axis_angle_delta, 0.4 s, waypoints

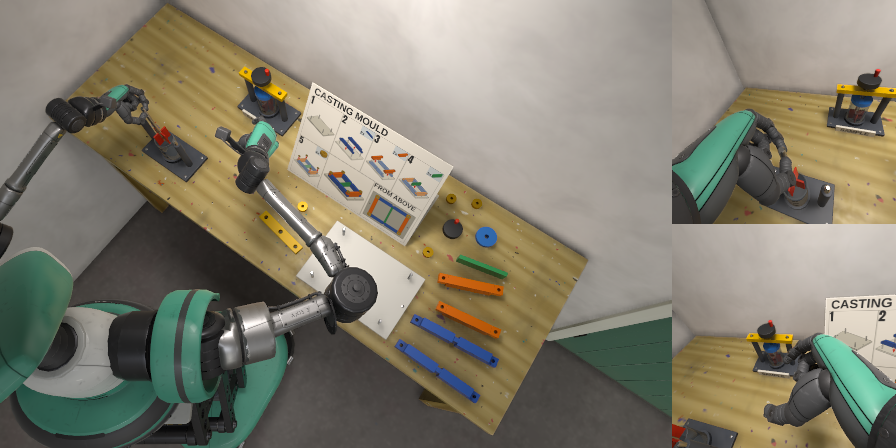R 557 -232 246, 46 55 -70, 77 -64 0, 42, tips 15 7 124, 15 86 126, 6 43 74, -10 41 66, -22 39 60. L 629 31 225, 2 -47 -88, -100 0 -2, 0, tips 18 -35 107, 19 -55 108, 6 -45 63, -10 -43 56, -22 -42 51. Base. Camera -44 -455 1282, 33 0 -95, -1 -100 0

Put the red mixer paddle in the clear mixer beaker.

right position: 0.0 0.0 0.0; gripper: 4.3; thumb: 0.0 0.0 0.0; index: 0.0 0.1 0.0; middle: 0.0 0.0 -0.1; ring: 0.0 0.0 0.0; little: 0.0 0.0 0.0
left position: -0.4 -0.2 -2.6; rotation: 0.38 -0.56 -0.73 3.0; gripper: 0.0; thumb: 0.1 -0.5 -0.2; index: 0.1 0.5 -0.3; middle: 0.0 0.0 0.0; ring: 0.0 0.0 0.0; little: 0.1 0.0 0.0
base: 0.0 0.0 0.0
